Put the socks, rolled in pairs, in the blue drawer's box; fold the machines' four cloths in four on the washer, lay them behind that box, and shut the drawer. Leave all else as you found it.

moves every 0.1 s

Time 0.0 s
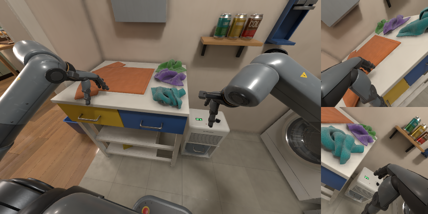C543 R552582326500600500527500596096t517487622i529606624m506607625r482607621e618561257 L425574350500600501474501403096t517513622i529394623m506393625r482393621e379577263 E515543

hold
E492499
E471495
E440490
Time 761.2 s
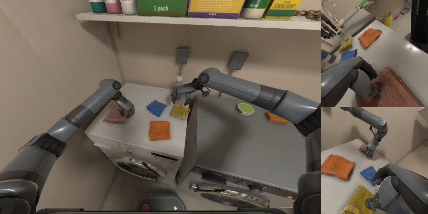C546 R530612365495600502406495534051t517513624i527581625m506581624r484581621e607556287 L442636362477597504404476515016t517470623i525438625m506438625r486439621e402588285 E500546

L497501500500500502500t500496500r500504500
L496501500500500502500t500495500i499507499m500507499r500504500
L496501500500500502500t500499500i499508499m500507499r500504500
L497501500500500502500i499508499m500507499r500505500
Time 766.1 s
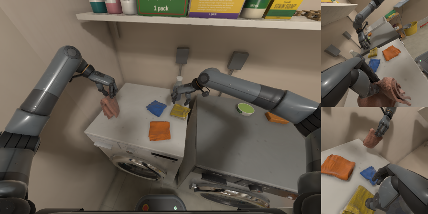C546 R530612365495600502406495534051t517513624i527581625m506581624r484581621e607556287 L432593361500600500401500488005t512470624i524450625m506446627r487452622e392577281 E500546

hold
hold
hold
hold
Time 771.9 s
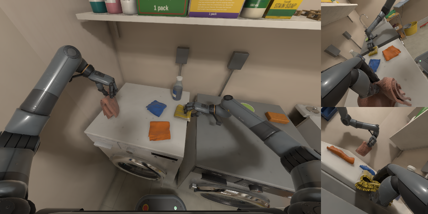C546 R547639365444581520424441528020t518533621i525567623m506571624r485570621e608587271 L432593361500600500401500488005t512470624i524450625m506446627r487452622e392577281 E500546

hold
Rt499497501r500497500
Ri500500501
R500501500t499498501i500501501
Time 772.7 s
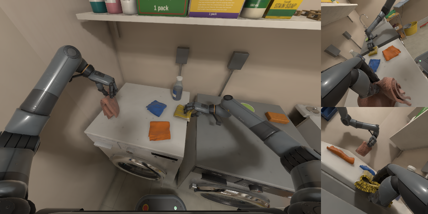C546 R547639366444581520424441527024t517528623i525568625m506570624r486565622e608587271 L432593361500600500401500488005t512470624i524450625m506446627r487452622e392577281 E500546

hold
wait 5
Rt500499500
hold
hold
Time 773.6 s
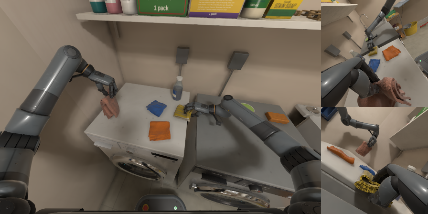C546 R547639366444581520424441527025t517527623i525568625m506570624r486565622e608587271 L432593361500600500401500488005t512470624i524450625m506446627r487452622e392577281 E500546

R502500500501500502500t500499500r500500499
R503500499502500504500m500498500r500503499
R503500498501500505500t500503500i500498500m500500501r500499500
R503499499501500504500t501508499i500495499m500499500r500498500
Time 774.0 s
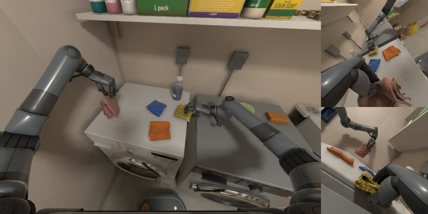C546 R548639365441577522427437526026t517526623i525568625m506569625r486566621e607588270 L432593361500600500401500488005t512470624i524450625m506446627r487452622e392577281 E500546

R503499499501500504500t502515497i499491498m500497499
R502498499502500504500t502522493i499487496m500493498r500497500
R502499499502500504500i499489497m500493498e496508496
R502499500501500504500t501513495i499490497m500494499r500497500
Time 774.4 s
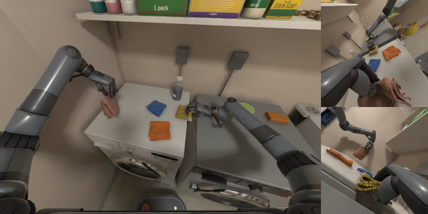C546 R548638365436573524431432525007t518540621i525562623m506565623r486563621e606591269 L432593361500600500401500488005t512470624i524450625m506446627r487452622e392577281 E500546

R502500500t501512495m500495499
Ri499489497r500498500
Rt501512496r500498500
Rm500496499
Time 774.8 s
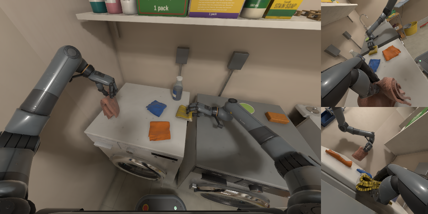C546 R549639365435572524433430525006t518540621i525562624m506564624r486560621e606592269 L432593361500600500401500488005t512470624i524450625m506446627r487452622e392577281 E500546

Rt502514495i499488496m500495498r500498500
R500499500m500494498r500498500
Rt502515494
hold
Ri499487496
hold
hold
Rr500499500
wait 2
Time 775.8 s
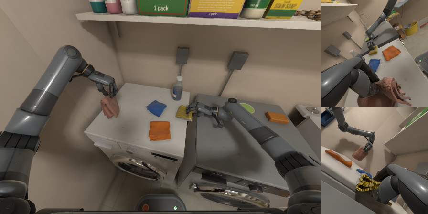C546 R549638365435572524433430525005t518540621i525561624m506563624r486558622e606592269 L432593361500600500401500488005t512470624i524450625m506446627r487452622e392577281 E500546

R499493499500500499500
R498487500499500497500r500499499
R496484500499500496500
R495484500499501496500
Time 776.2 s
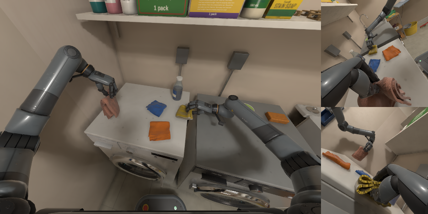C546 R548633365438575523430434526005t518540621i525561624m506562624r487557621e608589268 L432593361500600500401500488005t512470624i524450625m506446627r487452622e392577281 E500546

R494483500498501496500
R492482500498501495500
R490481501498502494500
R489480501498502493500
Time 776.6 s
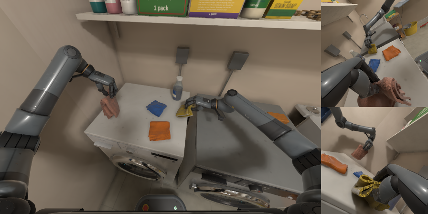C546 R544625365445581522425441530005t518540621i525561624m506562624r487557621e612583268 L432593361500600500401500488005t512470624i524450625m506446627r487452622e392577281 E500546

R489480499497502493500t502516494i499487496
R489481498497504494500
R489482495497505494500m500494499
R490483492497506494500i499487495m500494498r500499500
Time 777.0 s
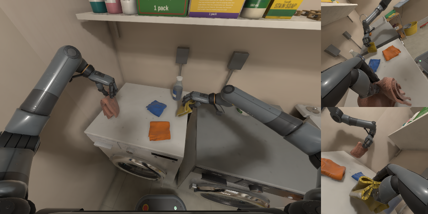C546 R540617364455587521422450537005t517540622i525561625m506562624r487557621e616573268 L432593361500600500401500488005t512470624i524450625m506446627r487452622e392577281 E500546

R490483490497507494500t502517493i499486495
R490484488496508494500m500494498r500498500
R490484488496508495500
R490484488496508495500
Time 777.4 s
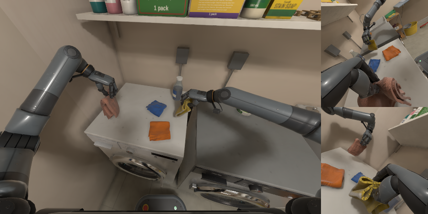C546 R536610360465591521423459549005t517539622i525560624m506561624r487555621e620559267 L432593361500600500401500488005t512470624i524450625m506446627r487452622e392577281 E500546

R489484488496508495500
R489483488496509495500
R489484488496509495500t503518493
R490485489497508495500e500490499
